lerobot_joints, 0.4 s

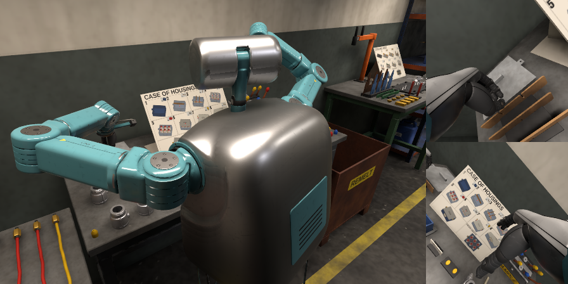R joints 132 79 -76 123 94 -98 44, 405 -344 1165, 0 0 -100, 100 0 0, 96, tips 15 -12 123, 21 106 124, 4 106 125. L joints 108 35 -101 96 65 -61 59, 607 126 953, 0 0 -100, -98 20 0, 5, tips 16 -39 122, 20 -56 124, 4 -61 124. Torso joints 248. Base. Camera -292 486 1463, 62 -63 -47, -72 -70 0
{"right_j1.pos": 132.3, "right_j2.pos": 79.0, "right_j3.pos": -76.0, "right_j4.pos": 123.3, "right_j5.pos": 94.3, "right_j6.pos": -98.2, "right_j7.pos": 44.4, "right_grip.pos": 100, "right_thumb_x.pos": 15.0, "right_thumb_y.pos": -12.0, "right_thumb_z.pos": 123.1, "right_index_x.pos": 21.2, "right_index_y.pos": 105.6, "right_index_z.pos": 124.3, "right_middle_x.pos": 4.0, "right_middle_y.pos": 106.3, "right_middle_z.pos": 125.3, "left_j1.pos": 108.3, "left_j2.pos": 34.6, "left_j3.pos": -100.5, "left_j4.pos": 96.2, "left_j5.pos": 64.6, "left_j6.pos": -61.3, "left_j7.pos": 59.3, "left_grip.pos": 5, "left_thumb_x.pos": 16.1, "left_thumb_y.pos": -38.7, "left_thumb_z.pos": 121.6, "left_index_x.pos": 20.4, "left_index_y.pos": -55.9, "left_index_z.pos": 123.6, "left_middle_x.pos": 4.2, "left_middle_y.pos": -60.9, "left_middle_z.pos": 124.2, "t1.pos": 247.6, "forward.pos": 0.0, "left.pos": 0.0, "turn_left.pos": 0.0}

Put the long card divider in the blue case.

{"right_j1.pos": 132.3, "right_j2.pos": 79.0, "right_j3.pos": -76.0, "right_j4.pos": 123.2, "right_j5.pos": 94.3, "right_j6.pos": -98.2, "right_j7.pos": 44.4, "right_grip.pos": 100, "right_thumb_x.pos": 15.0, "right_thumb_y.pos": -12.0, "right_thumb_z.pos": 123.1, "right_index_x.pos": 21.2, "right_index_y.pos": 105.6, "right_index_z.pos": 124.3, "right_middle_x.pos": 4.0, "right_middle_y.pos": 106.3, "right_middle_z.pos": 125.3, "left_j1.pos": 107.5, "left_j2.pos": 34.6, "left_j3.pos": -100.8, "left_j4.pos": 96.2, "left_j5.pos": 63.5, "left_j6.pos": -60.8, "left_j7.pos": 59.8, "left_grip.pos": 18, "left_thumb_x.pos": 15.1, "left_thumb_y.pos": -30.7, "left_thumb_z.pos": 124.5, "left_index_x.pos": 21.4, "left_index_y.pos": -62.9, "left_index_z.pos": 125.6, "left_middle_x.pos": 4.2, "left_middle_y.pos": -62.9, "left_middle_z.pos": 125.2, "t1.pos": 247.7, "forward.pos": 0.0, "left.pos": 0.0, "turn_left.pos": 0.0}
